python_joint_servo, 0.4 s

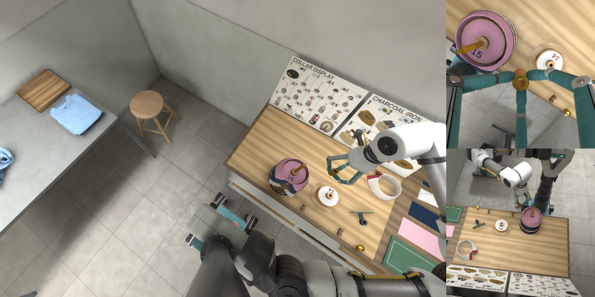R joints 120 55 -95 104 -71 103 -45, 451 -218 330, 0 0 -100, 10 -99 0, 17, tips 0 -16 199, 14 7 200, -11 8 199. Torso joints 338. Base. Camera 63 22 1037, 29 21 -93, 58 -82 -1
arm.servo_j([2.087, 0.962, -1.657, 1.819, -1.243, 1.795, -0.791])
arm.gripper.move(0.017)
arm.move_thumb(0.000, -0.016, 0.199)
arm.move_index(0.014, 0.007, 0.200)
arm.move_middle(-0.011, 0.008, 0.199)
torso.move(0.338)
base.move(0.000, 0.000, 0.000)

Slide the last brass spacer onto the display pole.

arm.servo_j([2.124, 0.784, -1.634, 1.826, -1.150, 1.763, -0.601])
arm.gripper.move(0.003)
arm.move_thumb(0.000, -0.003, 0.194)
arm.move_index(-0.005, -0.005, 0.192)
arm.move_middle(0.004, -0.002, 0.192)
